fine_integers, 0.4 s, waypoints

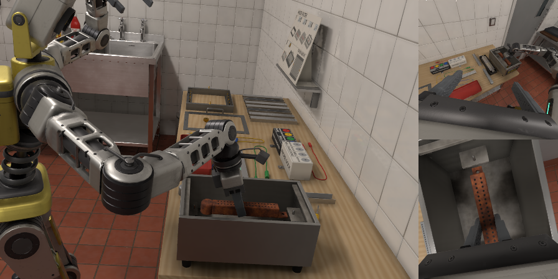R 463 -393 119, 30 -14 -94, -42 -91 0, 28. L 345 132 539, 46 -69 -56, -87 -48 -12, 110. Base. Camera -10 -1084 657, 43 81 -40, 90 -44 8
46346,-39268,11931,29534,-6549,5003,2779,34464,13191,53933,20891,-13299,12085,11000,0,0,0

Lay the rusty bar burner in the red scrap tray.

47294,-34602,19902,30072,-4690,5206,19,34388,13258,53950,20883,-13298,12098,11000,-2,-5,-3
